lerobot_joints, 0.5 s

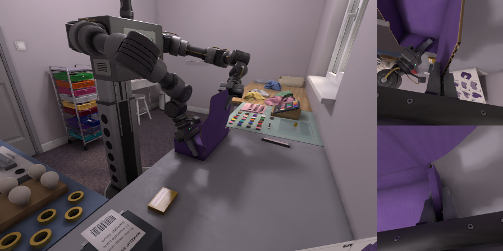R joints 84 15 -124 105 -55 -44 -4, 533 -137 792, 50 0 -87, 0 -100 0, 9. L joints 74 29 -76 86 -59 13 54, 577 57 952, 0 -71 -70, 100 -1 0, 2. Torso joints 749. Base. Camera 835 -732 1197, -46 80 -39, 86 51 2
{"right_j1.pos": 83.9, "right_j2.pos": 15.3, "right_j3.pos": -123.5, "right_j4.pos": 104.5, "right_j5.pos": -54.9, "right_j6.pos": -44.1, "right_j7.pos": -4.2, "right_grip.pos": 9, "left_j1.pos": 74.1, "left_j2.pos": 29.5, "left_j3.pos": -76.0, "left_j4.pos": 85.6, "left_j5.pos": -58.5, "left_j6.pos": 12.9, "left_j7.pos": 54.3, "left_grip.pos": 2, "t1.pos": 748.8, "forward.pos": 0.0, "left.pos": 0.0, "turn_left.pos": 0.0}

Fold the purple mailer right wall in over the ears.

{"right_j1.pos": 82.2, "right_j2.pos": 15.5, "right_j3.pos": -124.3, "right_j4.pos": 102.6, "right_j5.pos": -52.2, "right_j6.pos": -44.7, "right_j7.pos": -7.1, "right_grip.pos": 8, "left_j1.pos": 74.3, "left_j2.pos": 29.4, "left_j3.pos": -76.1, "left_j4.pos": 85.0, "left_j5.pos": -58.8, "left_j6.pos": 13.6, "left_j7.pos": 53.6, "left_grip.pos": 0, "t1.pos": 748.4, "forward.pos": 0.0, "left.pos": 0.0, "turn_left.pos": 0.0}
